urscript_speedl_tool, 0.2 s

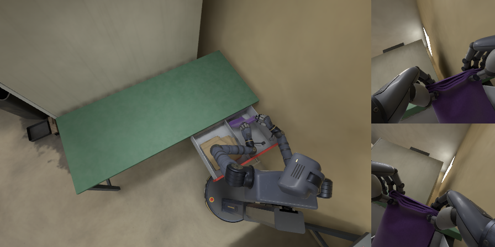R 616 1313 588, -70 49 52, -25 -85 46, 6, tips 17 37 124, 21 59 126, 4 57 126, -12 51 122, -28 52 109. L 515 1313 536, -7 49 87, 25 85 -46, 6, tips 15 -38 123, 21 -60 127, 4 -58 126, -13 -50 121, -28 -51 109. Base. Camera 2183, 1 92 38, 100 -1 0

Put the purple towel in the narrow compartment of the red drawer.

speedl(in_tool([0.012, -0.056, -0.030, 0.14, -0.01, 0.05]), a=5) # right
rq_move(255) # right
set_thumb([0.000, 0.000, 0.000]) # right
set_index([0.000, 0.000, 0.000]) # right
set_middle([0.000, 0.000, 0.000]) # right
set_ring([0.000, 0.000, 0.000]) # right
set_little([0.000, 0.000, 0.000]) # right
speedl(in_tool([0.013, 0.057, -0.031, -0.11, 0.00, -0.05]), a=5) # left
rq_move(255) # left
set_thumb([0.000, 0.000, 0.000]) # left
set_index([0.000, 0.000, 0.000]) # left
set_middle([0.000, 0.000, 0.000]) # left
set_ring([0.000, 0.000, 0.000]) # left
set_little([0.000, 0.000, 0.000]) # left
set_base([0.000, 0.000, 0.00])
